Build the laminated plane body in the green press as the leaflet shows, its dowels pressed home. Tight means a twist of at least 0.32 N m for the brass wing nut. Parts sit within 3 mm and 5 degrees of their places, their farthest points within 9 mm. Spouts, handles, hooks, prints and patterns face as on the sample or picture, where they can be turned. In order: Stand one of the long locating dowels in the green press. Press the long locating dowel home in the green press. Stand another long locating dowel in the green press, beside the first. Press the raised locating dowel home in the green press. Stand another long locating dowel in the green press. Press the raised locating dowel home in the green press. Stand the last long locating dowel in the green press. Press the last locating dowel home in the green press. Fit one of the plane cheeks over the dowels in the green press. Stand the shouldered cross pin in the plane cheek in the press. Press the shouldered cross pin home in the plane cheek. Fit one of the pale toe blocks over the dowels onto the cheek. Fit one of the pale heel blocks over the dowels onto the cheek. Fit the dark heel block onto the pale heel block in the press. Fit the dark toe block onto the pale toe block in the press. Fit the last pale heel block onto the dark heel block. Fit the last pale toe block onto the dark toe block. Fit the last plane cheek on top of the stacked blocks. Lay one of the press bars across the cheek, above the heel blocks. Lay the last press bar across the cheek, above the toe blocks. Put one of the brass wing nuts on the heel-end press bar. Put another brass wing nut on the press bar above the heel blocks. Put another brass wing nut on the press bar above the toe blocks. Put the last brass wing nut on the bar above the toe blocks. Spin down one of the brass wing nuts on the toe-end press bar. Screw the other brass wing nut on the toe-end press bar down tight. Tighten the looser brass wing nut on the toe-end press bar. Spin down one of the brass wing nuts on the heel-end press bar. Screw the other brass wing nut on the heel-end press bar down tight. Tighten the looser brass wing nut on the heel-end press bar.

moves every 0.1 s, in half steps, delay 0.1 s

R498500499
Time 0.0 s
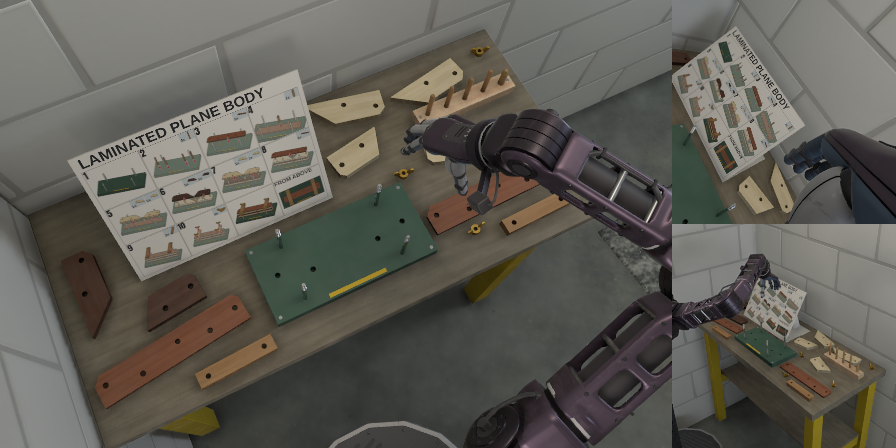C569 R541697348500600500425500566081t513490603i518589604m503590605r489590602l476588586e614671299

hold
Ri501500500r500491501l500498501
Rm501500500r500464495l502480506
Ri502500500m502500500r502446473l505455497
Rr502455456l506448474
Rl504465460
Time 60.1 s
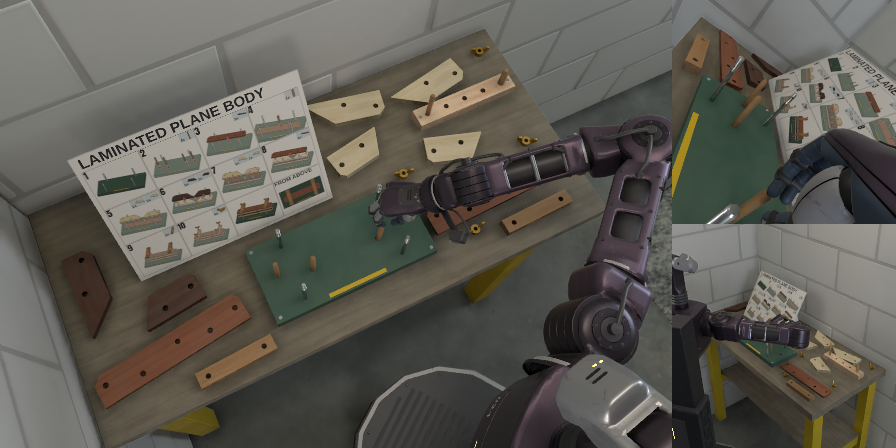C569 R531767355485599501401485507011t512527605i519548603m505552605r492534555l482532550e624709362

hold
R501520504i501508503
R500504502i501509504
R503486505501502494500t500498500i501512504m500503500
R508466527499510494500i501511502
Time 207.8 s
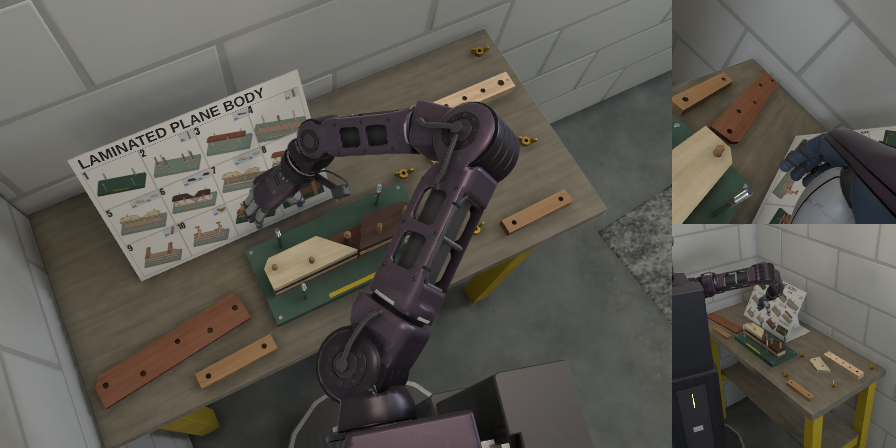C569 R482754353501600500411501455069t512499605i518579606m503580605r490580602l477579590e550672343

B471487464
B458482450
R511500504499500502500 B449479440
B446478435
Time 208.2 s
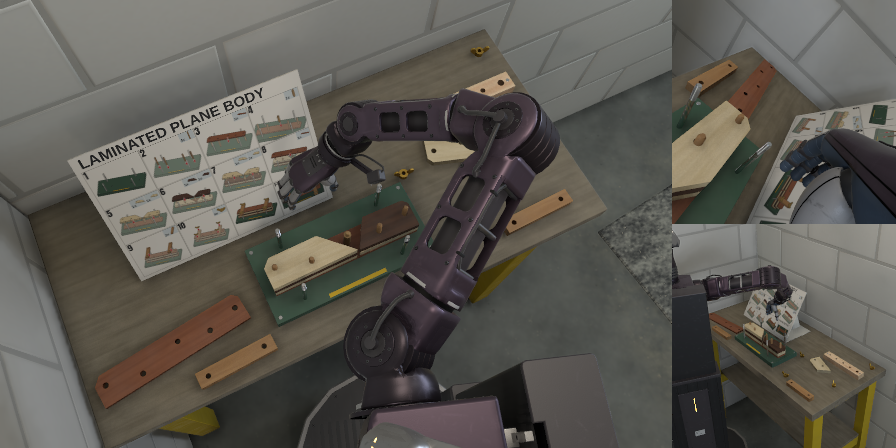C569 R501754365501600500407501463069t512499605i518579606m503580605r490580602l477579590e569672348

B446479435
B451480440
B460484451
B472488466
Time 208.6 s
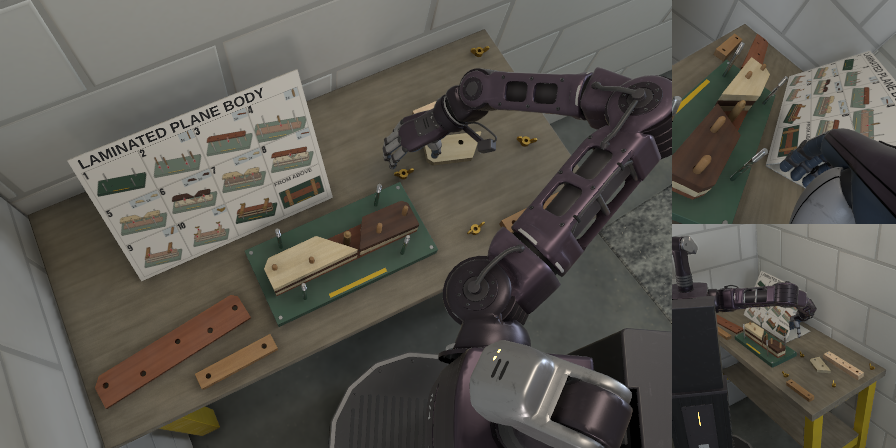C569 R548754382500600500402500481069t512499605i518579606m503580605r490580602l477579590e610672353

B486494483
hold
hold
hold
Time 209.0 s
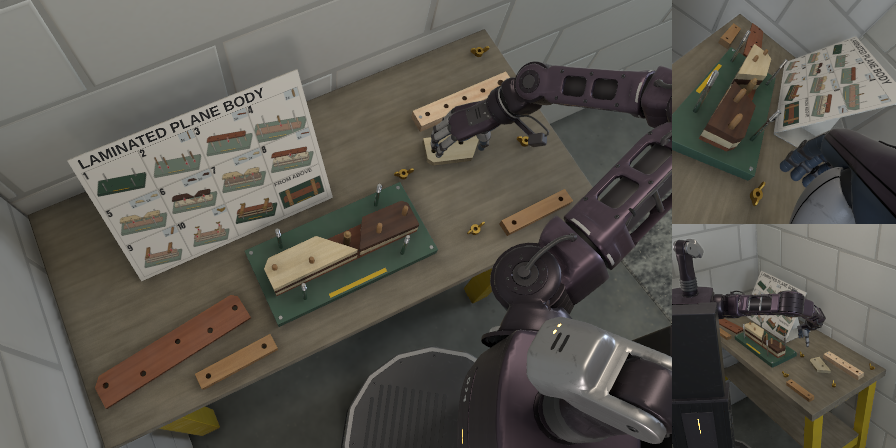C569 R564754386500600500401500488069t512499605i518579606m503580605r490580602l477579590e623672353

hold
hold
hold
hold
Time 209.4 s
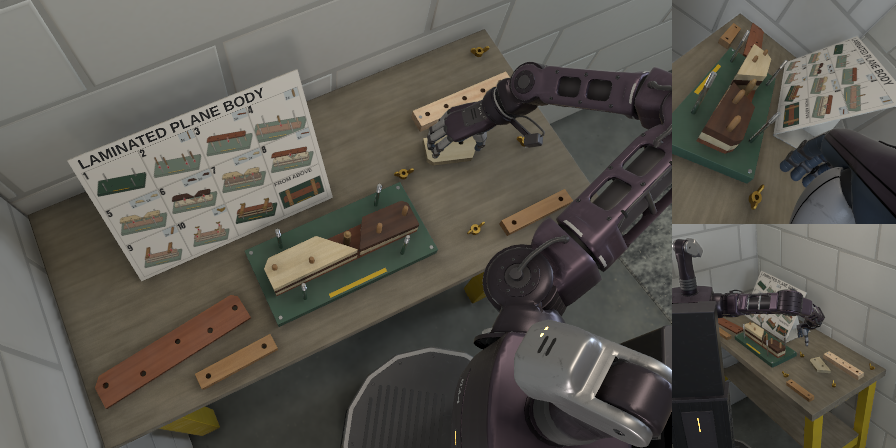C569 R563754386500600500401500487069t512499605i518579606m503580605r490580602l477579590e623672353

hold
hold
hold
R501506504500510500500
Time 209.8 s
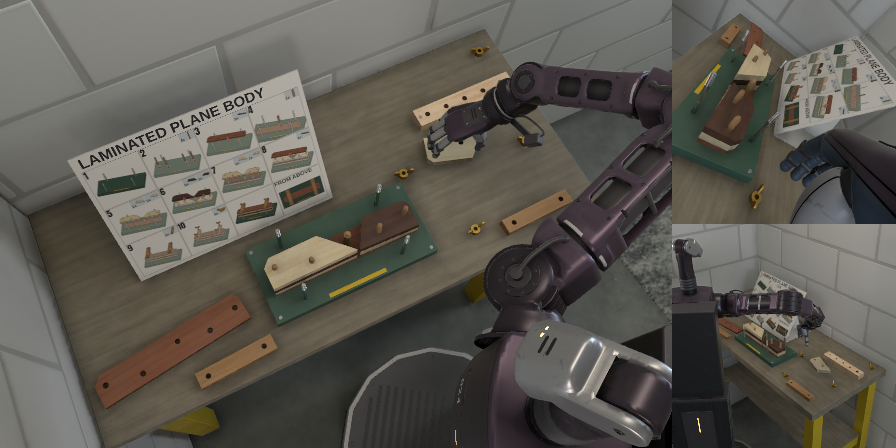C569 R563754386500600500401500487069t512499605i518579606m503580605r490580602l477579590e623672353

R502512510500522500500
R505516513500532500500e507510496
R506520515502536500500e505506497
R506520515502540500500
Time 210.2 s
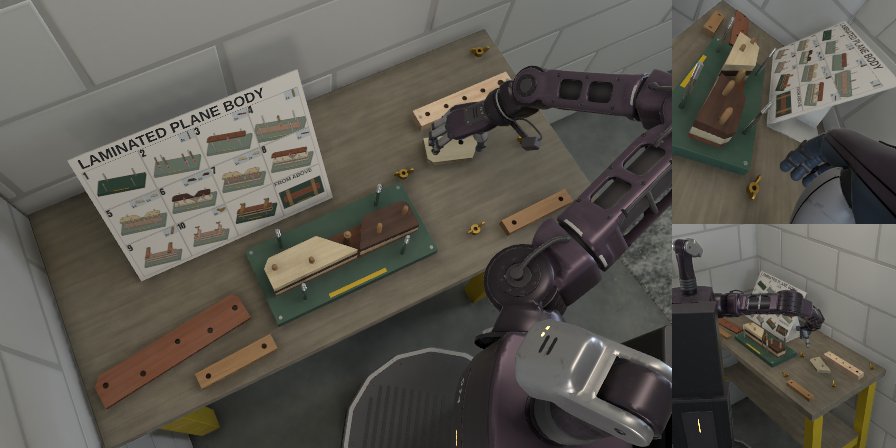C569 R564756388500600499400500500069t512499605i518579606m503580605r490580602l477579590e624673353

R506522517500540500500
R506520517500538500500e495498505
R506522517502538500500e488496511
R506522515502538500500e483490514
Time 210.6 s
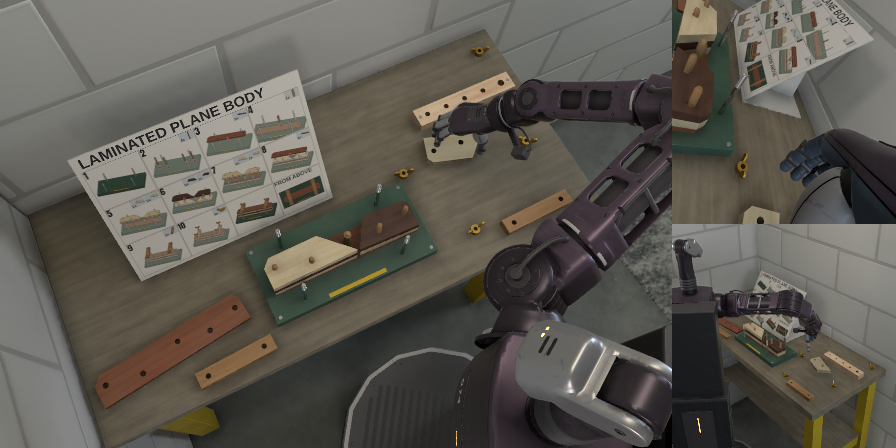C569 R565761391500600499404500528069t512499605i518579606m503580605r490580602l477579590e623672353

R506520515500540500500e474488520
R506520515500540500500e467488524
R506520515500538500500e461484528
R504520516502538500500e454484531
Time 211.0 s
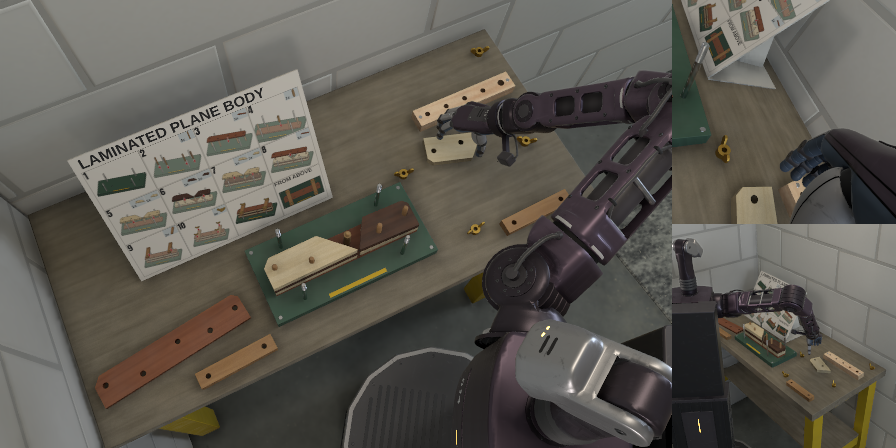C569 R567765395500600500416500554069t512499605i518579606m503580605r490580602l477579590e619669357

R506522515500540500500e445482536
R506522515500540498500
R504522516500538500500
R504522516502538500500e440500534
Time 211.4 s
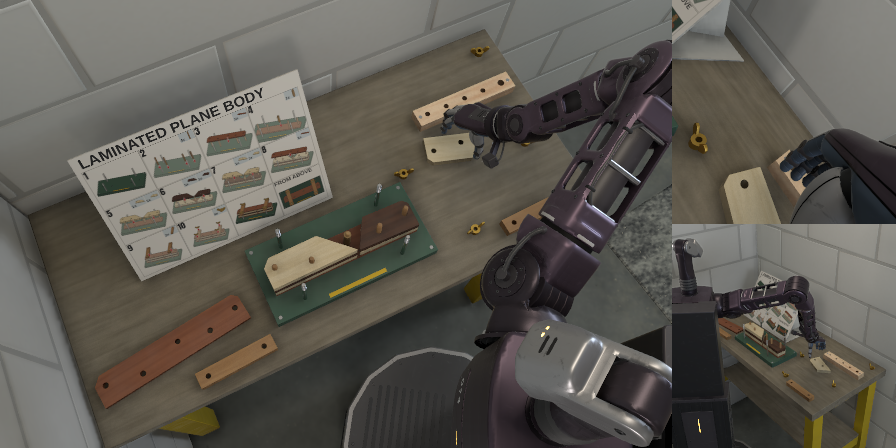C569 R569770398500600499433500574069t512499605i518579606m503580605r490580602l477579590e608666364

R506520515502538500500e438504533
R505520513500540498500e441508530
R503520514500540500500e449512526
R505520513502536500500e448514524
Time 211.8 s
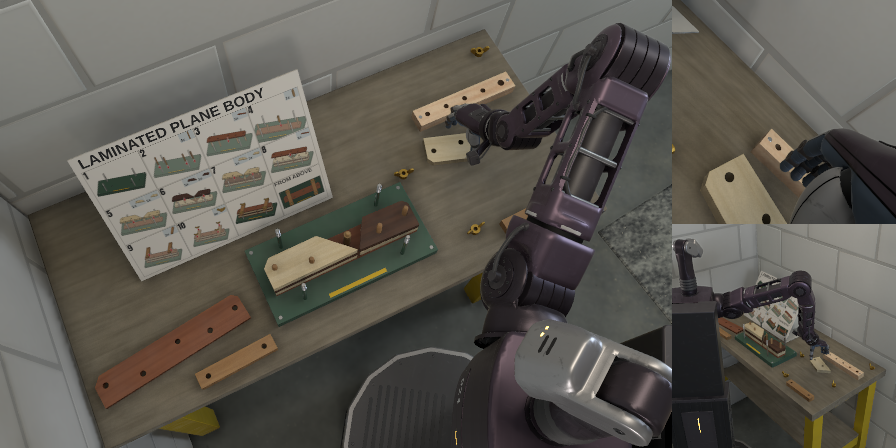C569 R570774402500600499456500590069t512499605i518579606m503580605r490580602l477579590e596667370

R506518515502534500500e428512527
R505516511500530498500e411508525
R502514508500524498500e412512520
R500510502500516500500e439512512
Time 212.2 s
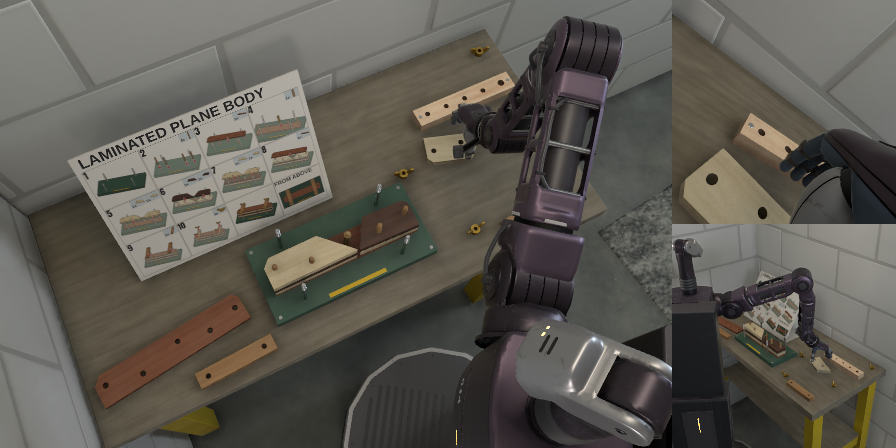C569 R571778405500600500479500598069t512499605i518579606m503580605r490580602l477579590e582669375

hold
R501500498
hold
hold
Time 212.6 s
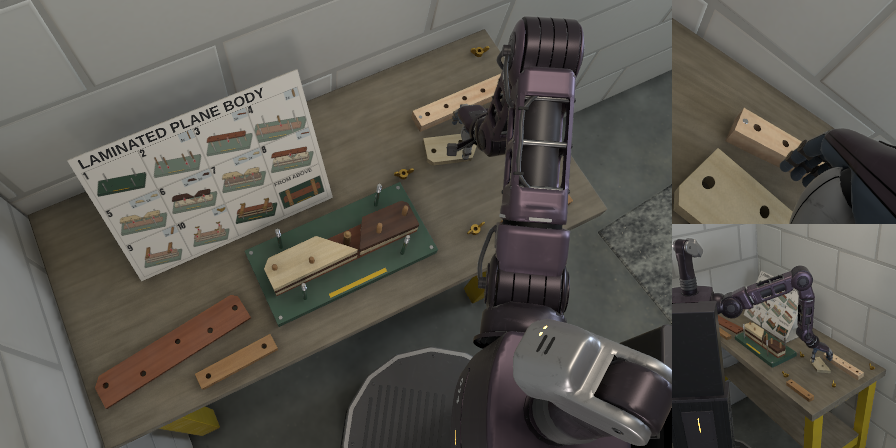C569 R571780406500600500486500599069t512499605i518579606m503580605r490580602l477579590e575670377

R498514499501498498500
R496530499e494536512
R498540500e487540513
R498538499e486540511
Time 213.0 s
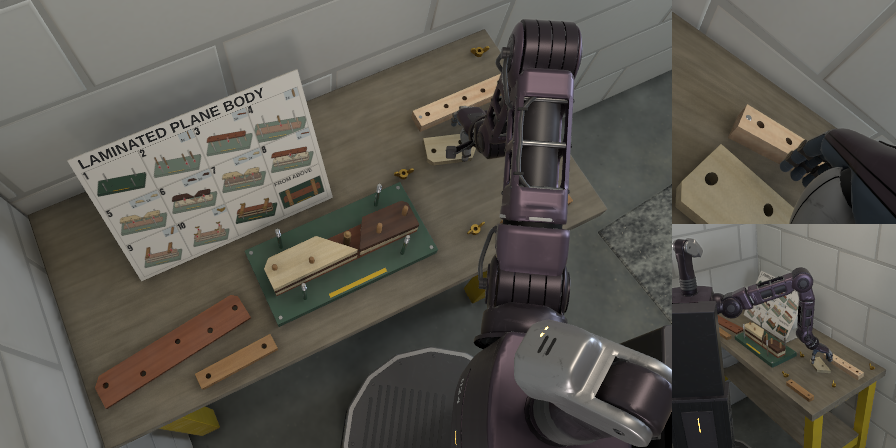C569 R571782406501600500486500599069t512499605i518579606m503580605r490580602l477579590e574673378

R498534499e494538510
R500526498e496530507
R500516498
R500506498
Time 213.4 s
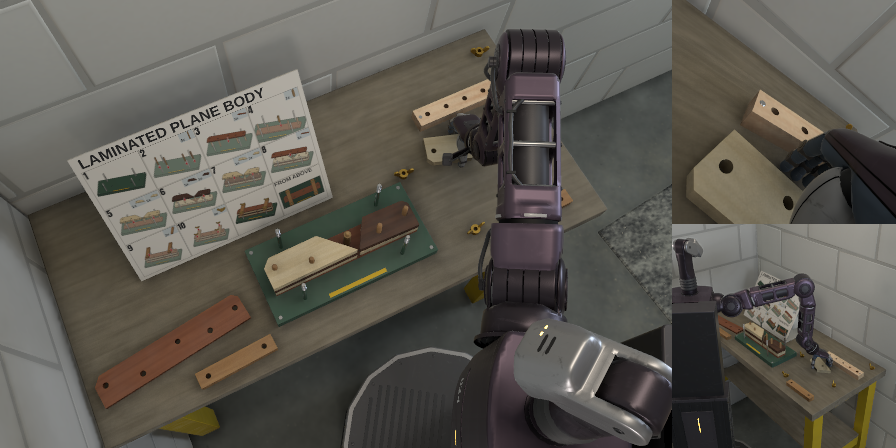C569 R571790406501600500486500599069t512499605i518579606m503580605r490580602l477579590e572680380

hold
Rt500504500i500496500m500495500r500495500l500495502
hold
Rm500495500r500495500l500495501
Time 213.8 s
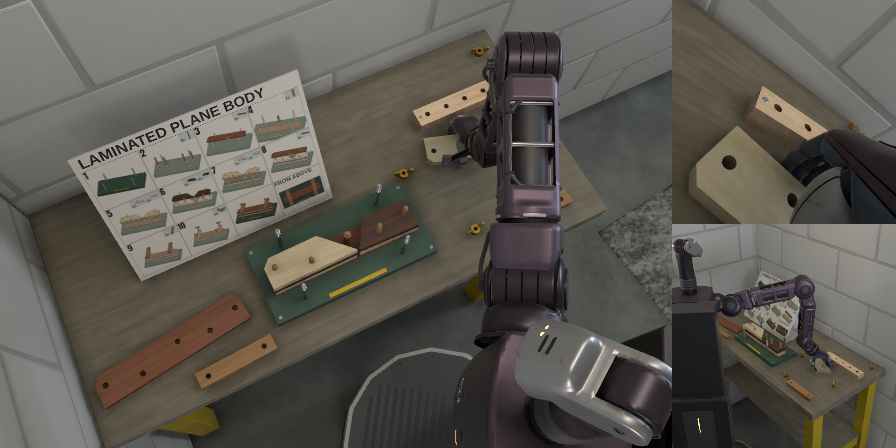C569 R571791406501600500486500599065t512500605i518577606m503578605r490578602l477577591e572681380

Rt500503500i500497500m500495500r500495500l500495500
Rt500503500i500496500m500495500r500495500
Rt500503500m500495500r500495500l499496500
Rt500498500i500496500m500500499r500495500l499495500
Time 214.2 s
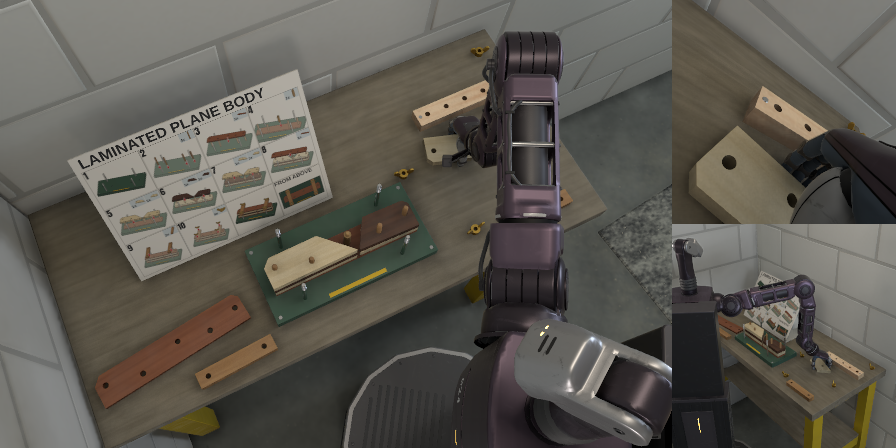C569 R571791406501600500486500599057t512503605i518573606m503572605r490572602l477571592e572681380

Ri500496500m500501500r499500500l500494500
Rt500499500i500496500r500501500l500495500
Rt500499500i500500499l500495500
Rt500510501i500497500m500497500r500499500l500503500
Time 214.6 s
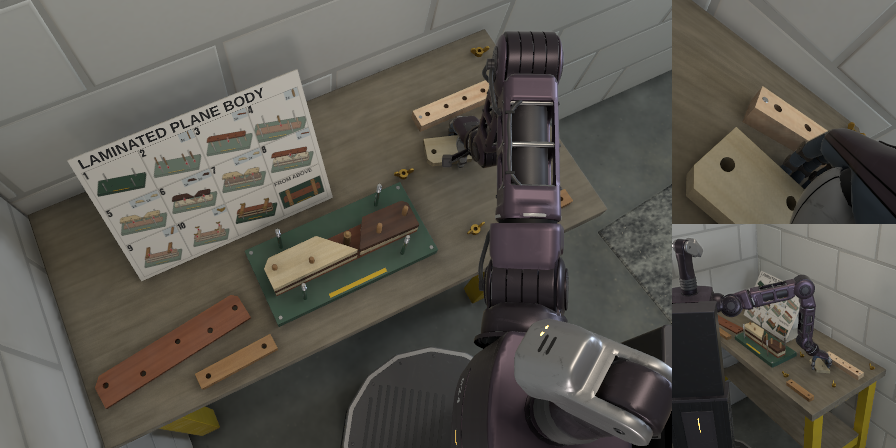C569 R571791406501600500486500599059t512500605i518570606m503573605r489571602l477565592e572681380

Rt501522499i499492499m500494499r500497500
Rt502530497i499486499m500492499r500496500
Rt501526497i499485498m500493499r500496500
Rt501526497i500483498m500491499r500495500l500499500
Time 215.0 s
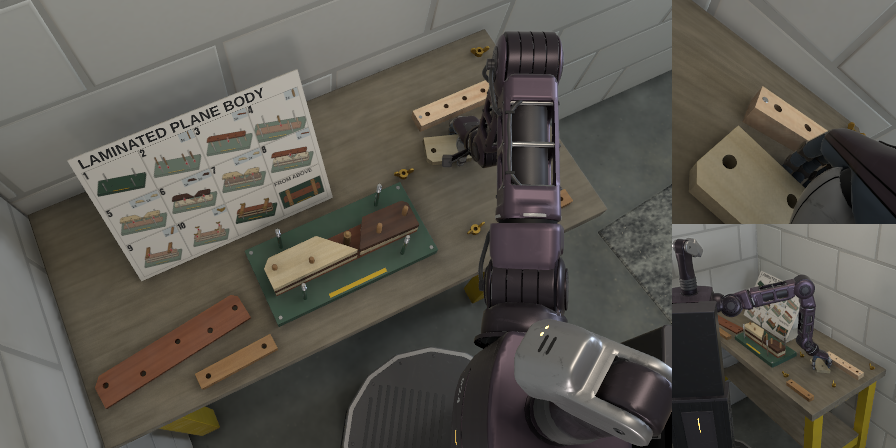C569 R571791406501600500486500599054t513505605i517571605m503571605r489571602l477568592e572681380

hold
hold
R499478496500498500500
R497462495500494500500
R491458490500482500500t499526497
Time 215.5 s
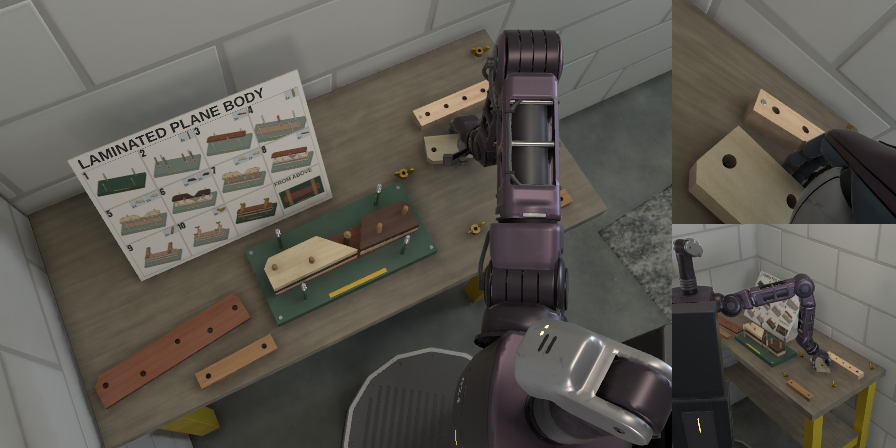C569 R571788406501600500485500599053t514505605i518570605m503570605r489570602l477567592e572680380

R486468483500470500500
R483476479500462500500
R483480479500460500500
R482482477500460500500
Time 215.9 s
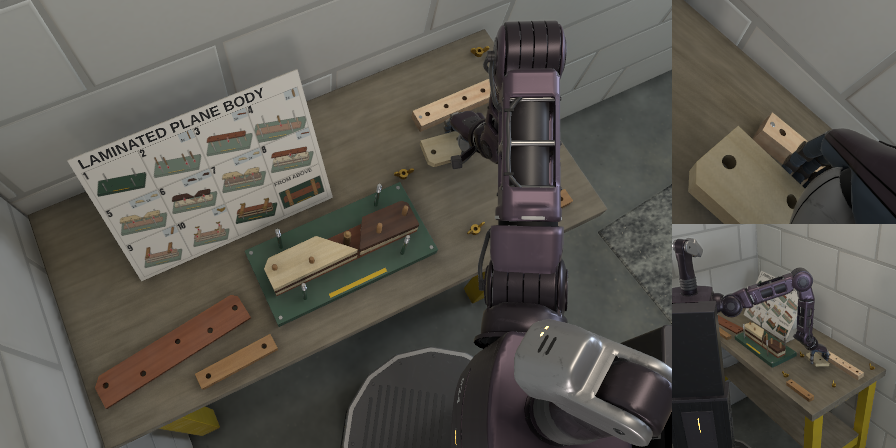C569 R569782403501600500464500593053t513505605i518570605m503570605r489570602l477567592e570673378

R482482477500460500500
R483482479500460500500
R483482479500460500500
R482480477500460500500
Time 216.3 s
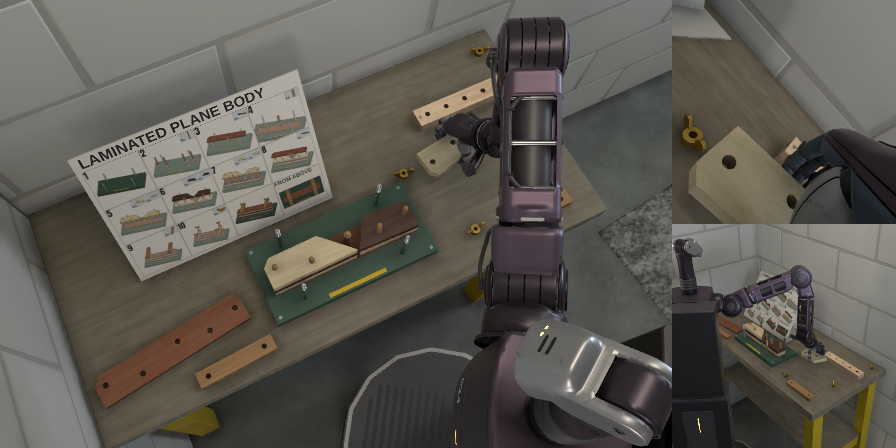C569 R565779399501600501439500579053t513505605i518570605m503570605r489570602l477567592e570670377

R480480478500460500500
R482482477500460500500t499526497
R483482479500462500500
R483480479500460500500
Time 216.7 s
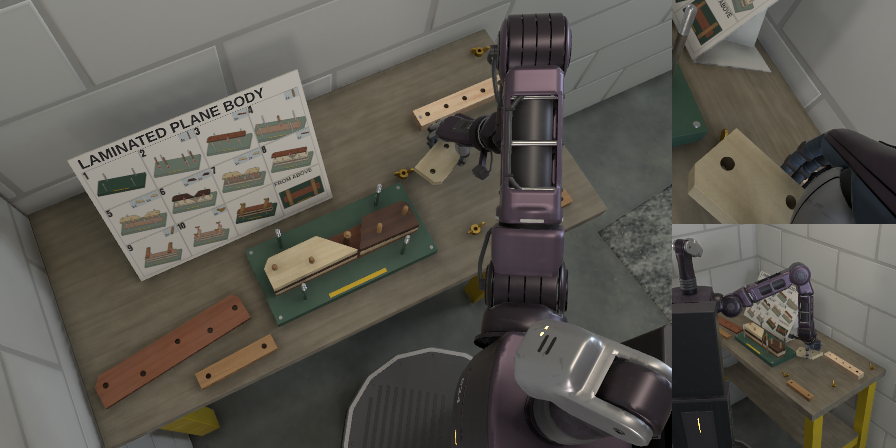C569 R562775395501600501419500559053t512505605i518570605m503570605r489570602l477567592e570667376

R480480478498460500500
R482482477498460500500
R482482477500460500500
R483482479500460500500
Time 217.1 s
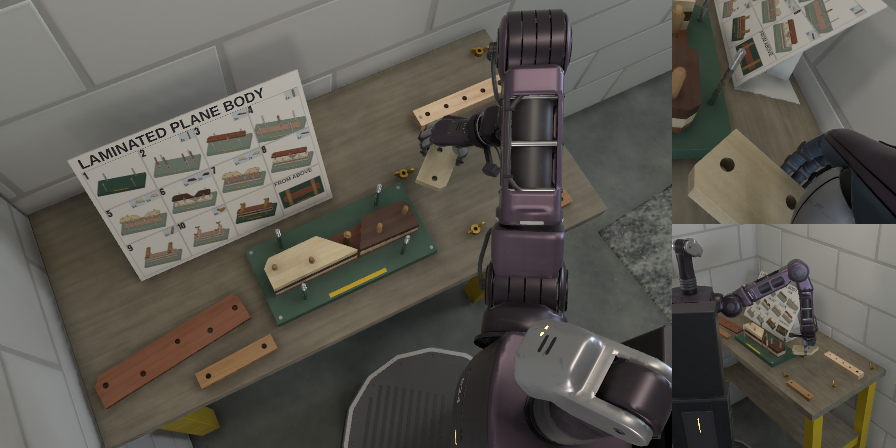C569 R558771390500600501405500530053t512504605i518570605m503570605r489570602l477567592e568663374

R481480480500460500500
R483482479500462500500
R482482477500462500500e478488493
R482480477500460500500
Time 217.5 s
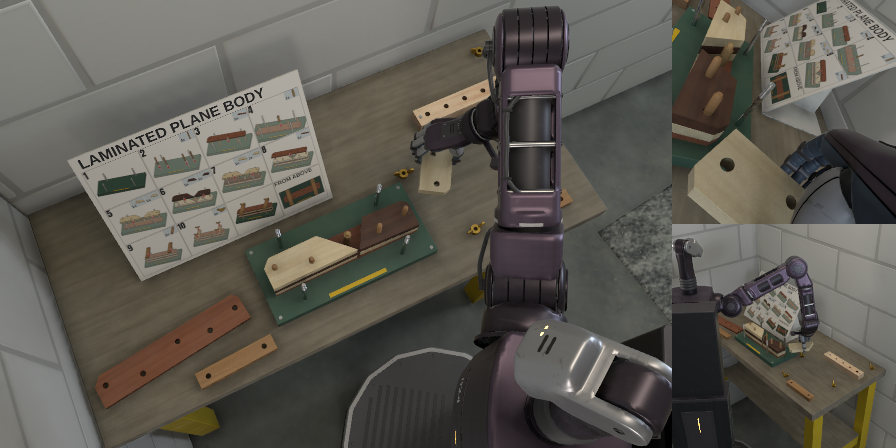C569 R555767387500600501400500506053t512504605i518570605m503570605r489570602l477567592e566661373

R482480477498460500500
R482480477498460500500
R482482477500460500500
R483482479500460500500
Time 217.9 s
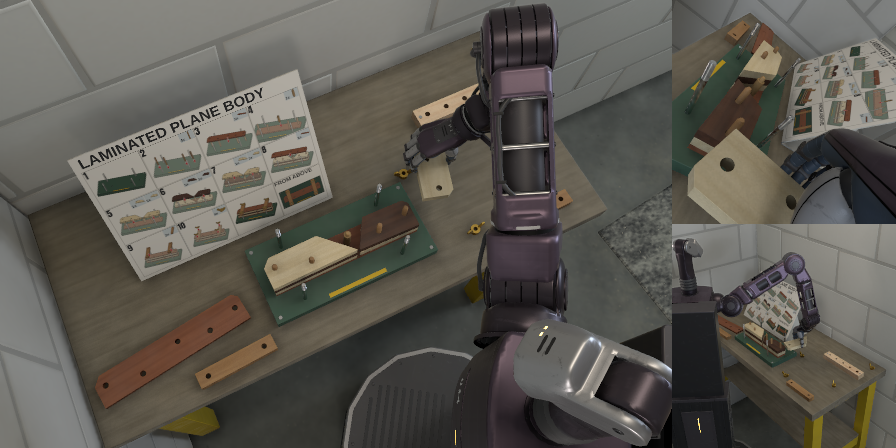C569 R551764382500600500403500478053t512504605i518570605m503570605r489570602l477567592e562658371

R483482479500462500500
R481480480500462500500
R482480477500460500500e469492489
R483482479500460500500
